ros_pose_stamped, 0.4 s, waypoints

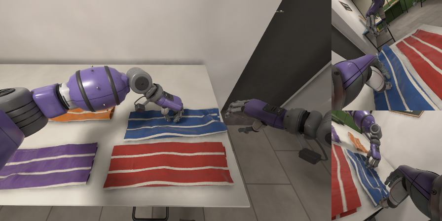R 408 -240 907, 24 20 -95, 73 61 31, 45, tips 15 17 125, 21 77 126, 4 77 126, -12 77 122. L 472 -26 836, -2 -2 -100, -7 100 -2, 10, tips 15 -34 124, 21 -59 125, 4 -59 125, -13 -60 122. Base. Head 0 52. Camera 169 0 1280, 62 0 -79, 0 -100 0
right_pose: {position: {x: 0.4083, y: -0.2398, z: 0.9072}, orientation: {x: 0.418, y: 0.895, z: 0.143, w: 0.067}}
right_gripper: {position: 0.0448}
right_thumb: {thumb_x: 0.0153, thumb_y: 0.0169, thumb_z: 0.1246}
right_index: {index_x: 0.0211, index_y: 0.0767, index_z: 0.1257}
right_middle: {middle_x: 0.0039, middle_y: 0.0767, middle_z: 0.1256}
right_ring: {ring_x: -0.0124, ring_y: 0.0770, ring_z: 0.1217}
left_pose: {position: {x: 0.4721, y: -0.0262, z: 0.8363}, orientation: {x: 0.034, y: -0.999, z: 0.010, w: 0.009}}
left_gripper: {position: 0.0101}
left_thumb: {thumb_x: 0.0149, thumb_y: -0.0341, thumb_z: 0.1245}
left_index: {index_x: 0.0212, index_y: -0.0592, index_z: 0.1252}
left_middle: {middle_x: 0.0037, middle_y: -0.0593, middle_z: 0.1252}
left_ring: {ring_x: -0.0126, ring_y: -0.0597, ring_z: 0.1219}
base: {forward: 0.0000, left: 0.0000, turn_left: 0.000}
head: {pan: 0.000, tilt: 0.907}

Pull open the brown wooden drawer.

right_pose: {position: {x: 0.4083, y: -0.2398, z: 0.9070}, orientation: {x: 0.413, y: 0.897, z: 0.142, w: 0.065}}
right_gripper: {position: 0.0453}
right_thumb: {thumb_x: 0.0151, thumb_y: 0.0161, thumb_z: 0.1237}
right_index: {index_x: 0.0211, index_y: 0.0765, index_z: 0.1257}
right_middle: {middle_x: 0.0039, middle_y: 0.0766, middle_z: 0.1256}
right_ring: {ring_x: -0.0125, ring_y: 0.0778, ring_z: 0.1216}
left_pose: {position: {x: 0.4720, y: -0.0292, z: 0.8378}, orientation: {x: 0.034, y: -0.999, z: 0.010, w: 0.010}}
left_gripper: {position: 0.0201}
left_thumb: {thumb_x: 0.0149, thumb_y: -0.0281, thumb_z: 0.1245}
left_index: {index_x: 0.0212, index_y: -0.0653, index_z: 0.1252}
left_middle: {middle_x: 0.0037, middle_y: -0.0657, middle_z: 0.1252}
left_ring: {ring_x: -0.0126, ring_y: -0.0662, ring_z: 0.1220}
base: {forward: -0.0006, left: 0.0001, turn_left: 0.000}
head: {pan: 0.000, tilt: 0.909}
